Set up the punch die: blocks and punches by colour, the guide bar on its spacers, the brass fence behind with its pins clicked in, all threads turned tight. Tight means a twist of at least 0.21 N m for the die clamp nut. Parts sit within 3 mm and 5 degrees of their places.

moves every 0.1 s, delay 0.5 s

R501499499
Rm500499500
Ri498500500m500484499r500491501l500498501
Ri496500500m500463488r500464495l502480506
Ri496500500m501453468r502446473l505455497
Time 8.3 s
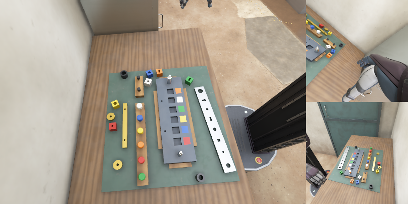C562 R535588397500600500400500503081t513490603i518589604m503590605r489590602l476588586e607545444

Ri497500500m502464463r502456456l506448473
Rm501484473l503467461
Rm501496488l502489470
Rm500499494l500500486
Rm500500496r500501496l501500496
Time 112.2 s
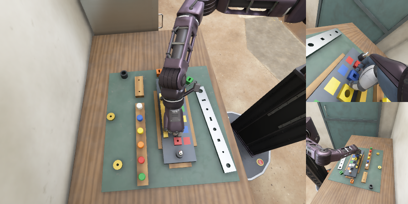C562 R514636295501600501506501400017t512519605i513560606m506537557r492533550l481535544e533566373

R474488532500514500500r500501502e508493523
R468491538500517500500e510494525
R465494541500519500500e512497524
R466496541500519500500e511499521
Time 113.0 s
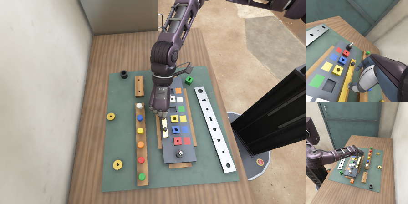C562 R502626310501600501482501402023t512514605i512564606m506536562r492534555l482533550e538561384

R467502539500520501500
R466502540500520501500
R466504540500519501500
R466506540500519501500
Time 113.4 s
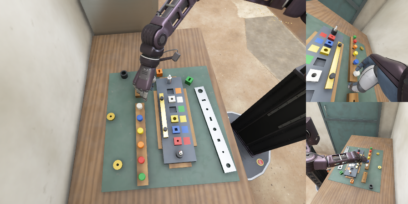C562 R488625327501600500456500410023t512514605i512564606m506536563r492534555l482533550e542560391

R468509538500517501500e494507491
R472513533501514501500
R480515523501511501500
R490517512501508500500
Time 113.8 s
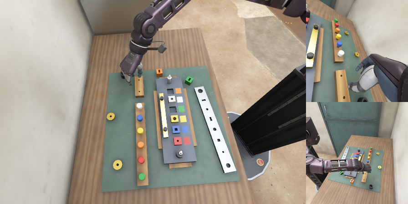C562 R474626344500600500433500426023t512514605i512564606m506536563r492534555l482533550e544562394

R496514505500505500500
R500507501500502501500
hold
hold
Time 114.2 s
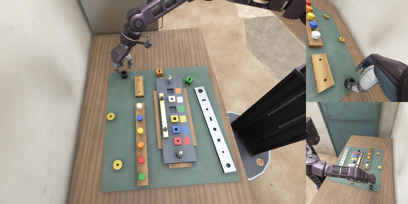C562 R462631360500600500418500443023t512514605i512564606m506536563r492534555l482533550e542565390

hold
hold
R501503499
R501507498
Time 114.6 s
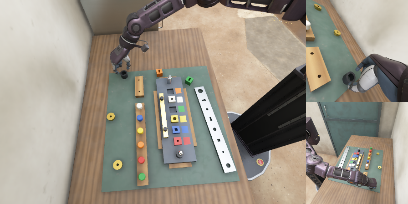C562 R460636362500600500415500448023t512514605i512564606m506536563r492534555l482533550e540569388

R501512498
R502514499
R502509500
hold
hold
